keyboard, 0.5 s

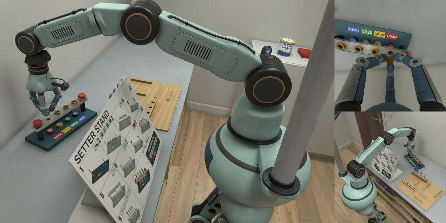R -370 568 795, 1 100 0, -72 1 -69, 15, tips 0 -16 146, 13 7 147, -13 7 146. Base. Camera 688, 6 56 83, 99 -10 0

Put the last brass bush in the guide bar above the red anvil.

> f10 x15
